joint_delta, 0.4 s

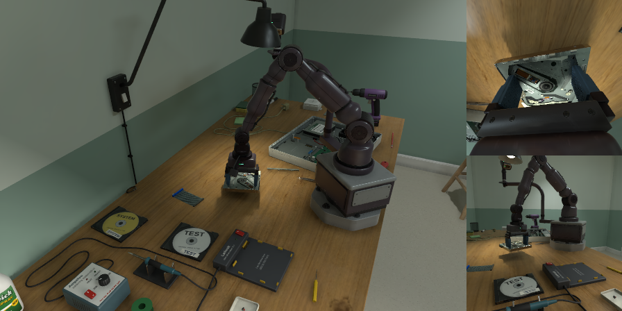R joints 36 43 7 113 -12 24 -85, 321 -184 821, 0 0 -100, 91 -42 0, 89. Camera 667 817 1543, -26 -82 -50, -95 31 -2

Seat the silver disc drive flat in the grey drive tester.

R441469495527517502563505
